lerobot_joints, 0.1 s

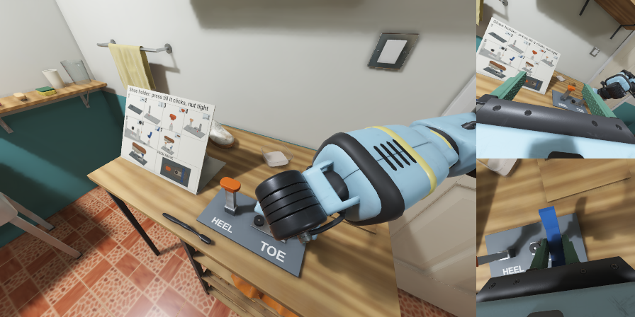R joints 133 28 -103 132 -107 99 137, 427 -142 98, 41 -28 -87, -57 -82 0, 26. L joints 26 42 48 139 -79 65 1, 403 338 293, 76 -65 -7, -62 -74 26, 110. Torso joints 354. Base. Camera 217 -7 466, 77 -7 -64, -8 -100 0
{"right_j1.pos": 132.9, "right_j2.pos": 28.3, "right_j3.pos": -103.1, "right_j4.pos": 131.7, "right_j5.pos": -107.1, "right_j6.pos": 99.3, "right_j7.pos": 137.3, "right_grip.pos": 23, "left_j1.pos": 26.1, "left_j2.pos": 41.8, "left_j3.pos": 47.9, "left_j4.pos": 139.0, "left_j5.pos": -79.2, "left_j6.pos": 65.3, "left_j7.pos": 0.7, "left_grip.pos": 100, "t1.pos": 354.4, "forward.pos": 0.0, "left.pos": 0.0, "turn_left.pos": 0.0}

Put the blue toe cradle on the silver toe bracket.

{"right_j1.pos": 132.9, "right_j2.pos": 28.3, "right_j3.pos": -103.1, "right_j4.pos": 131.7, "right_j5.pos": -107.1, "right_j6.pos": 99.3, "right_j7.pos": 137.3, "right_grip.pos": 39, "left_j1.pos": 26.1, "left_j2.pos": 41.8, "left_j3.pos": 47.9, "left_j4.pos": 139.0, "left_j5.pos": -79.2, "left_j6.pos": 65.3, "left_j7.pos": 0.6, "left_grip.pos": 100, "t1.pos": 354.4, "forward.pos": 0.1, "left.pos": 0.0, "turn_left.pos": 0.0}
